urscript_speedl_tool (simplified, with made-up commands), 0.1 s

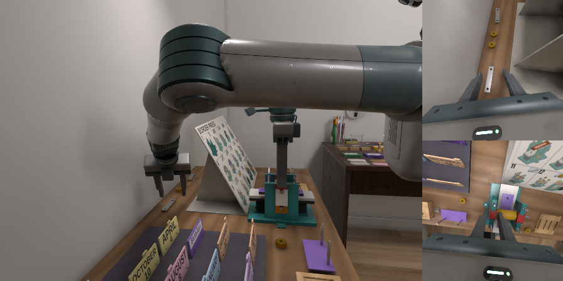R 184 243 703, 0 100 0, 21 0 98, 30. L -135 311 828, -4 81 59, 100 0 6, 60. Camera 363, -1 17 98, 100 3 0

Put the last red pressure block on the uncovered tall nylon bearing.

right: speedl(in_tool([-0.001, 0.007, -0.001, -0.04, -0.04, 0.00]), a=5)
right: rq_move(186)
left: speedl(in_tool([0.000, 0.000, 0.000, 0.00, 0.00, 0.00]), a=5)
left: rq_move(135)
